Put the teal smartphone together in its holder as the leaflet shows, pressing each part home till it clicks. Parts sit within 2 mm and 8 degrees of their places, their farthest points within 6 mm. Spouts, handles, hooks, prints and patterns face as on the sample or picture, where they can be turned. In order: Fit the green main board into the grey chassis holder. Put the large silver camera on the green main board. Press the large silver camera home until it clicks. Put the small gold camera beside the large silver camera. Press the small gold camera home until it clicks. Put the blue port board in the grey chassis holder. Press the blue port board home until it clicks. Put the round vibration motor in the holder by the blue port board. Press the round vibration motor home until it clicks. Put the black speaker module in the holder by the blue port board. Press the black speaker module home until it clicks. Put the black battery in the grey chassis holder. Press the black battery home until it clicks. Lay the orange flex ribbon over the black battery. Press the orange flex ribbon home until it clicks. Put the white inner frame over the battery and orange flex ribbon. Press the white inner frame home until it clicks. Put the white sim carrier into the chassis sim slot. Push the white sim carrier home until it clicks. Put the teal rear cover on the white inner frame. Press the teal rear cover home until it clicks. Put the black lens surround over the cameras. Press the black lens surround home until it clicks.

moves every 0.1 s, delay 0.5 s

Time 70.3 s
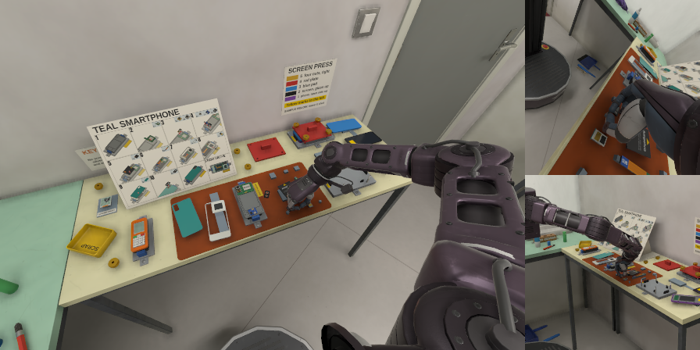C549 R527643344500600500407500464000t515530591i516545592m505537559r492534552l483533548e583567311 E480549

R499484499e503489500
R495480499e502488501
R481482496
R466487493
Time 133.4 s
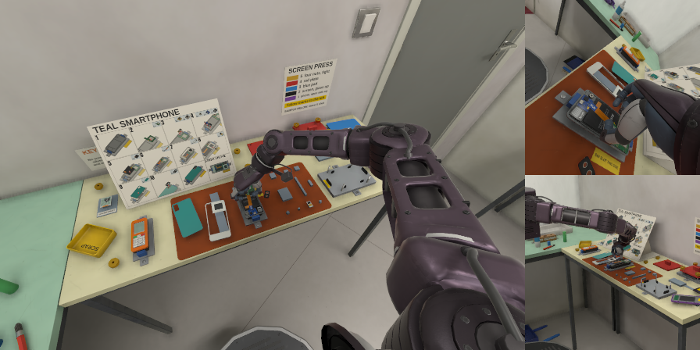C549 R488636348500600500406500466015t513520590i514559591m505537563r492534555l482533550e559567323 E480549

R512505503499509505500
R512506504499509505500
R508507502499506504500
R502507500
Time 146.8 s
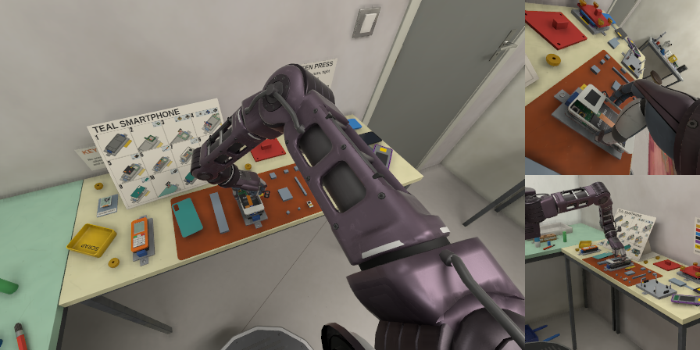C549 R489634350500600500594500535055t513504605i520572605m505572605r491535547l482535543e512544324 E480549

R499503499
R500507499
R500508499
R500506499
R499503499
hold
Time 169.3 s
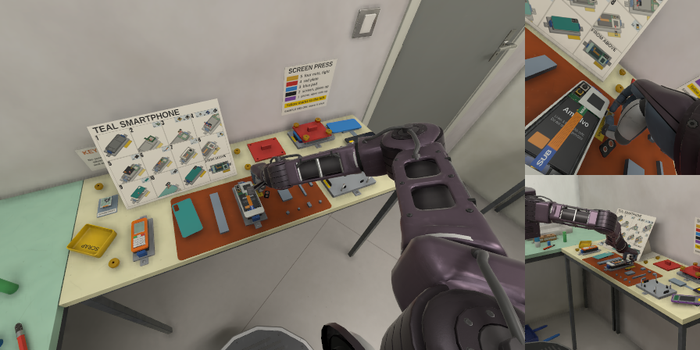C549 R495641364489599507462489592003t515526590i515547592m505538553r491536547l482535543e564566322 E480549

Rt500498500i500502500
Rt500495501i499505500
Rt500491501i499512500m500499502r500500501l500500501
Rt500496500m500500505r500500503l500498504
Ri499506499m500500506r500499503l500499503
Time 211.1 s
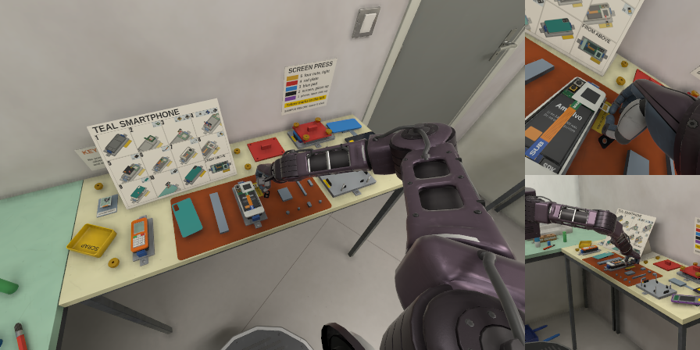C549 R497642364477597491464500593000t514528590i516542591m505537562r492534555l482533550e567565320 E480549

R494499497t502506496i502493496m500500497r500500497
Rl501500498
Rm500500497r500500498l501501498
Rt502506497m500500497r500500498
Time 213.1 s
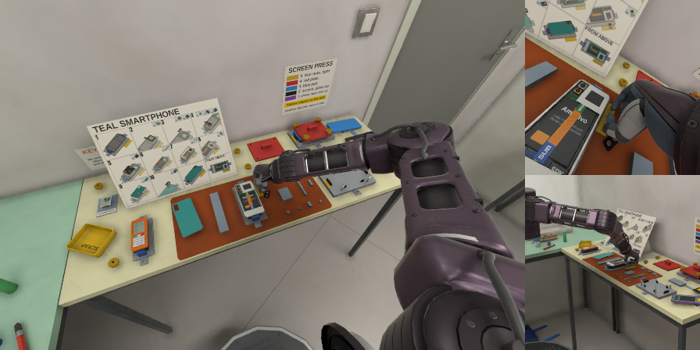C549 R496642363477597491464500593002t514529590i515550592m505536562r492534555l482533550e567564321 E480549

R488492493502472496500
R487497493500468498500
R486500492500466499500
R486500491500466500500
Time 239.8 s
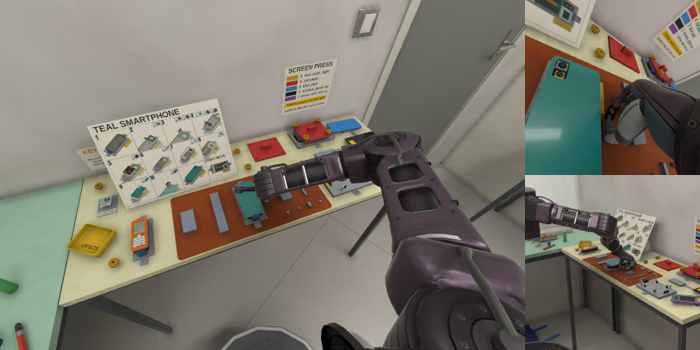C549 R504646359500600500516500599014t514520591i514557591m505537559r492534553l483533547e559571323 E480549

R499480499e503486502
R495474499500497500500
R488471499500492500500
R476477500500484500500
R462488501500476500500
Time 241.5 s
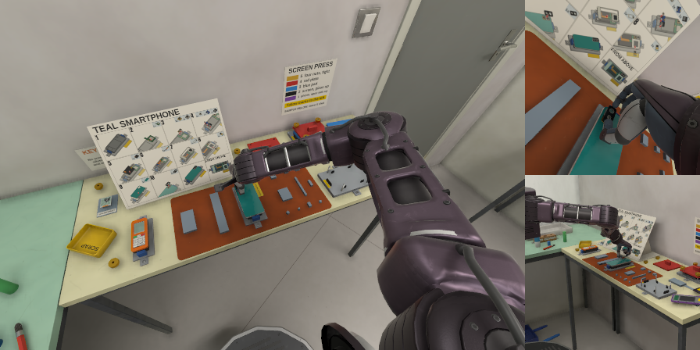C549 R481636359500600500464500593014t514520591i514557592m505537557r492535551l482534546e550563326 E480549

R499506499
R500505499
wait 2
Rt500502499i500497499
Rt500501500i500499500
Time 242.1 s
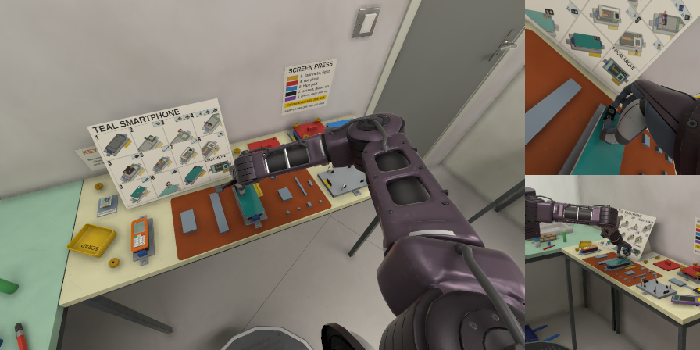C549 R481638359500600500463500593014t514520591i514557592m505537557r492535551l482534546e550564326 E480549

Rt500499500i500501500
R500499499t500496500i500503500
R500496499t499494501i499506500
R499493499t499495500i499507500m500500503r500500502l500500501
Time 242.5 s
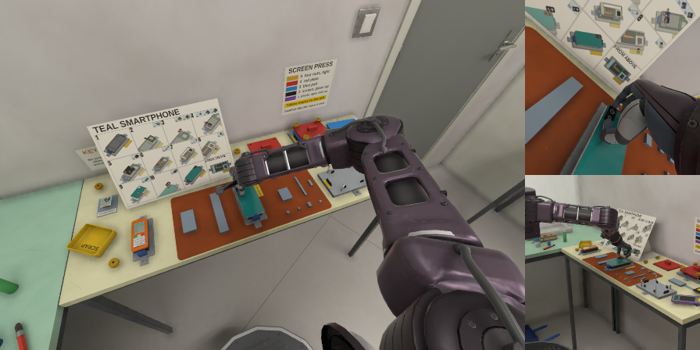C549 R481639359500600500463500593014t514520591i514557592m505537557r492535551l482534546e550565326 E480549

R499492499m500500504r500499503l500499502
R499492499m500500504r500499504
Rt500500499m500500503l500499502
R500498499
R500499499l500500501
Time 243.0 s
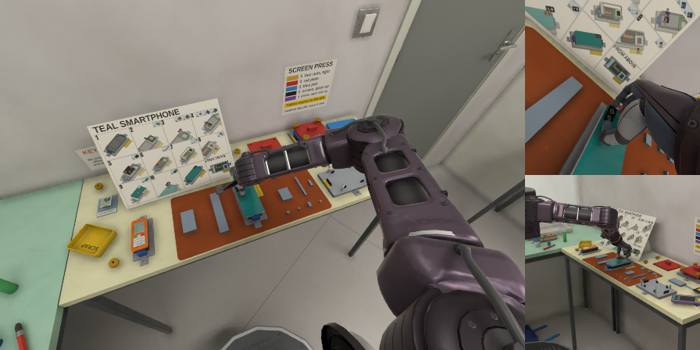C549 R481638359500600500463500593020t514516592i514561592m505537557r492535551l482534546e550564326 E480549

Rm500500501l500500501
Rl500500501
Rr500500501
hold
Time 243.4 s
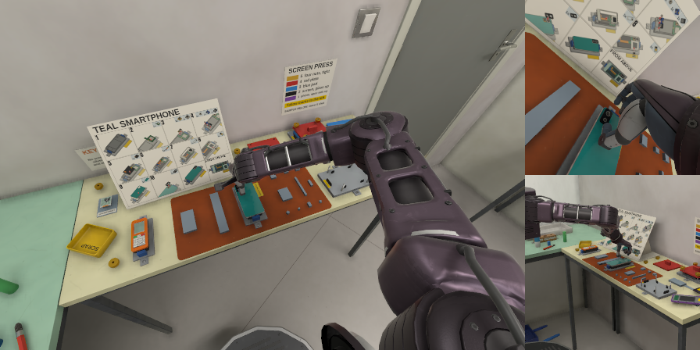C549 R481635359500600500463500593023t513514591i513564592m505536562r492534555l482533548e550563326 E480549

hold
R498501502498500498500
R496502505495500497500
R494504509492500496500
R493505511490500496500
R495506508493500498500
R497506503
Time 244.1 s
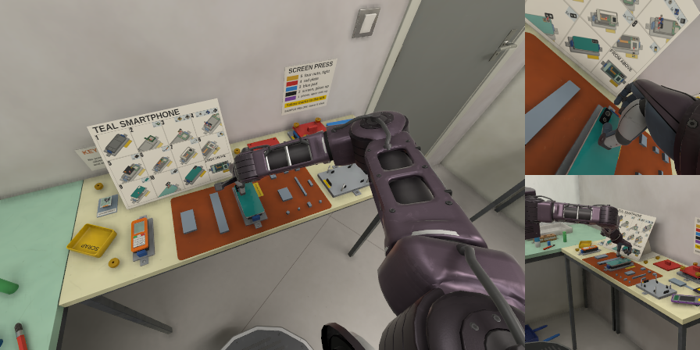C549 R481635360501600499463502593023t513514590i513564592m505536562r492534556l482533550e550563326 E480549

R500508499
R500509499
R500511499500500499500e495504500
R500513499t500500501
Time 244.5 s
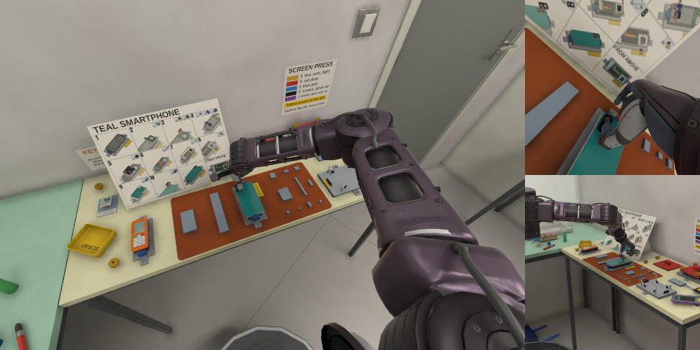C549 R479637363506599488463514592023t513514590i513564592m505536562r492534556l482533550e544562327 E480549

R500513500
R501513500
Rt502499502
hold
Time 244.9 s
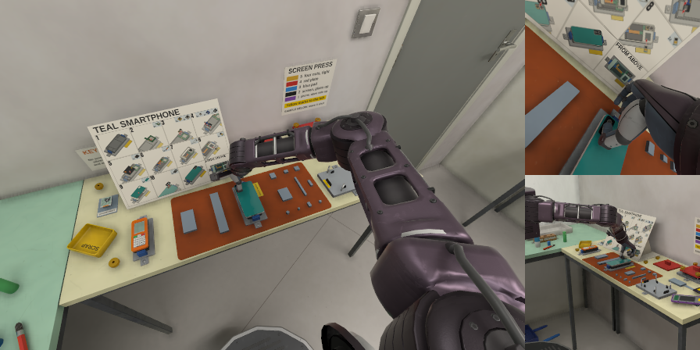C548 R478640364505599487463514592023t513515590i513564592m505536562r492534556l482533550e542564328 E480549

R501512501t501493503i499506500
R501507501t502490504i499506501
R501500500t502489504
R501489498t502489503
R503476496501500501500t501490502
R509468494502500501500t499498500
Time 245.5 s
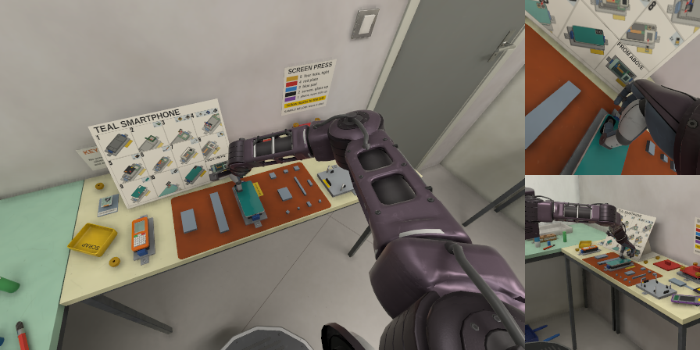C548 R478640364506599486463515592022t512516589i513564592m505536562r492534556l482533550e541564329 E480549

R517467489503500501500t498503499e528478497
R525470486504500502500t499505499e535480494
R530472484505500502500e540484491
R531473483505500502500t500502499e541485487
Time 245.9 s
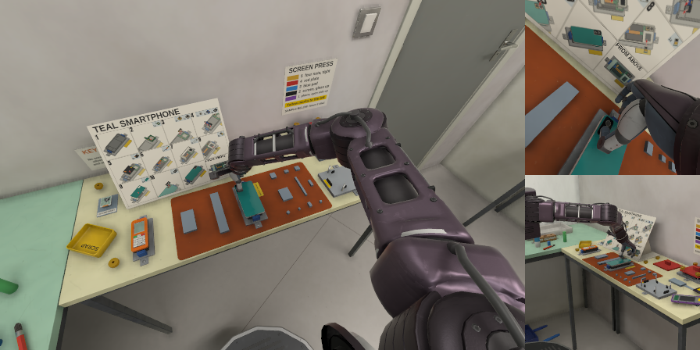C549 R479638363507599486463516592034t514507593i512570593m505536562r492534556l482533550e543562327 E480549

R531475483504500501500
R530475483504500501500
R528476485504500501500
R520483488503500501500
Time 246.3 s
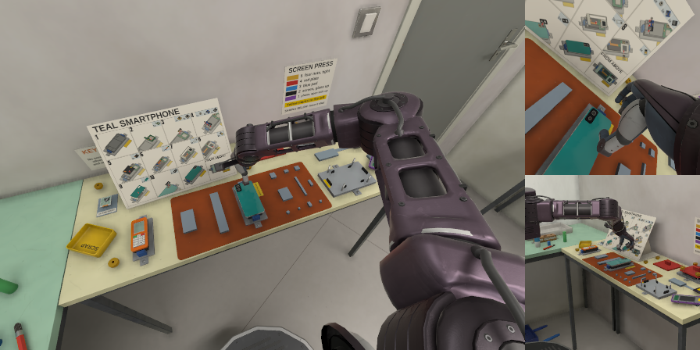C549 R487624359504600491463510592034t513507593i512570593m505536562r492534556l482533550e558553325 E480549

R512489493
R505495496
R501498498500500500500
R499500499
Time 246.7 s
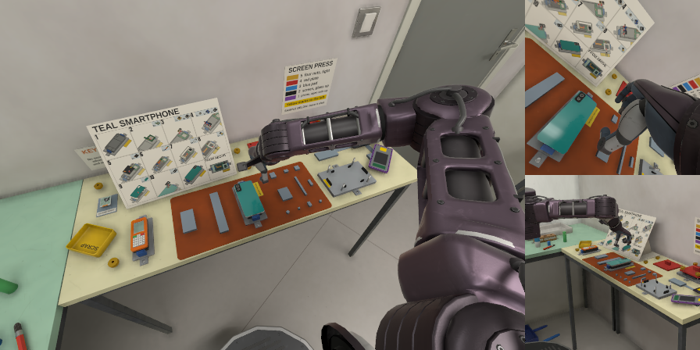C549 R498614353502600497463503593033t513508592i512570593m505536562r492534556l482533550e570549320 E480549

hold
hold
hold
hold
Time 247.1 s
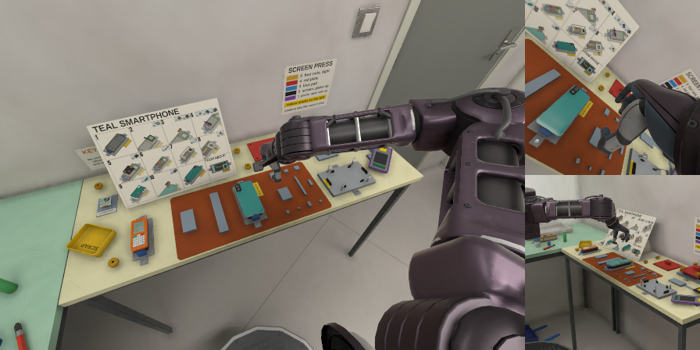C549 R504609350500600500463500593032t513508592i512570593m505536562r492534556l482533550e578547316 E480549

hold
hold
hold
hold
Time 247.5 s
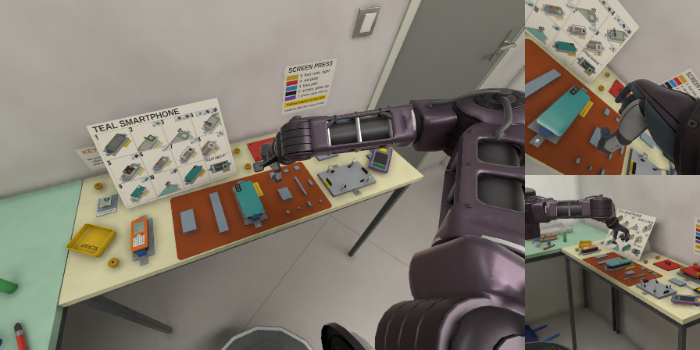C549 R505609350500600500463500593032t513508592i512570593m505536562r492534556l482533550e578547316 E480549

hold
hold
hold
hold
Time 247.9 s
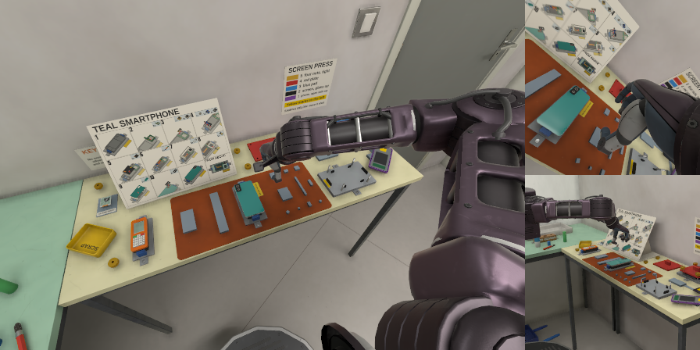C549 R505609350500600500463500593032t513508592i512570593m505536562r492534556l482533550e578547316 E480549

done
